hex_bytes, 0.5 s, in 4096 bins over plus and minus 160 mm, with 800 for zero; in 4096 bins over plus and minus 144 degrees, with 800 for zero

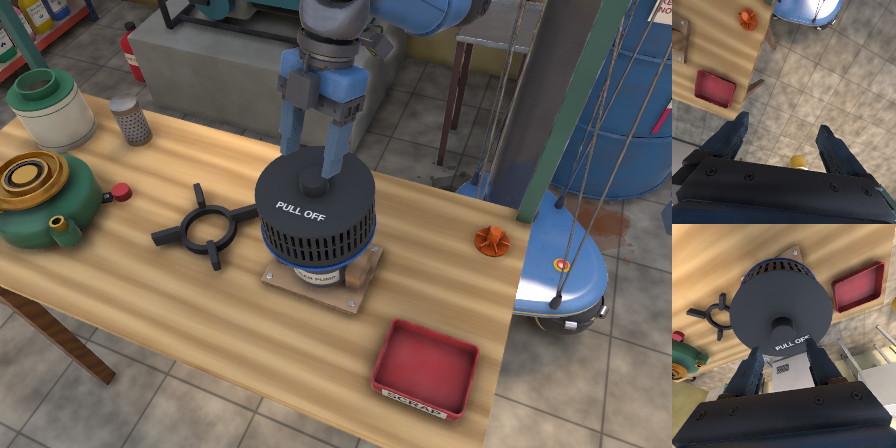R -52 449 452, -21 94 -27, 79 0 -62, 59. L 360 389 283, 0 100 0, 99 0 -15, 94. Base. Camera 716, -3 80 60, 100 4 0

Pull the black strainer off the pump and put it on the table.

8AB80E9D98008008005FF800800800800800800000800800800
